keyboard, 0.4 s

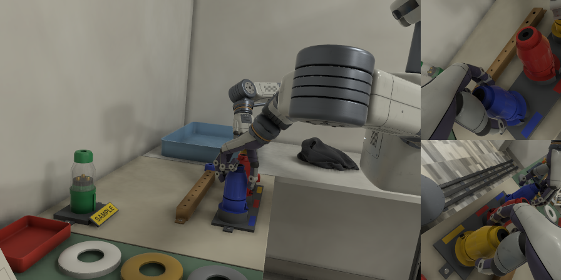R 143 281 1076, 0 100 0, 12 0 -99, 61, tips 15 9 124, 24 85 125, 7 85 126, -10 40 66, -21 39 59. L 93 281 842, 1 100 -1, 82 -1 -58, 62, tips 16 -8 125, 24 -85 126, 7 -85 125, -10 -40 66, -21 -39 60. Camera 1171, 2 21 98, 100 -9 0

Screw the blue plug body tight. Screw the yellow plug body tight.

R> q41 x9 thumb 0 5 0 index 0 -5 0 middle 0 -5 0 L> q41 x8 thumb -1 -4 0 index -1 6 0 middle 0 6 0
